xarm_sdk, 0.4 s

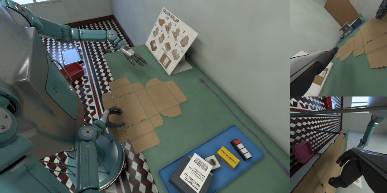R 300 -72 835, 78 -2 -62, 5 100 3, 50, tips 15 15 125, 21 79 125, 4 79 125. L 501 271 857, 20 -24 -95, -52 80 -31, 29, tips 57 -103 75, 26 -140 101, 4 -153 102. Base. Camera 293 -442 1467, 22 56 -79, 92 -39 -2
right.set_servo_cartesian([300.4, -72.4, 835.2, 176.9, 51.6, 174.7])
right.set_gripper_position(440)
right.move_thumb(15.2, 14.6, 124.6)
right.move_index(21.1, 79.3, 125.3)
right.move_middle(4.2, 79.2, 125.0)
left.set_servo_cartesian([500.8, 271.2, 856.8, -162.1, 1.9, -146.3])
left.set_gripper_position(254)
left.move_thumb(57.2, -103.1, 74.7)
left.move_index(26.3, -140.4, 100.9)
left.move_middle(4.3, -153.2, 101.7)
base.move(0.0, 0.0, 0.0)

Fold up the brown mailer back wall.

right.set_servo_cartesian([297.5, -77.3, 812.1, 176.9, 51.6, 176.2])
right.move_thumb(15.3, 14.4, 124.6)
right.move_index(21.1, 79.3, 125.0)
right.move_middle(4.2, 79.3, 125.0)
left.set_servo_cartesian([492.2, 271.8, 806.6, -162.1, 1.9, -145.6])
left.set_gripper_position(251)
left.move_thumb(55.7, -103.9, 75.2)
left.move_index(26.8, -142.8, 97.8)
left.move_middle(4.4, -153.4, 101.5)
base.move(-0.1, -0.2, 0.0)
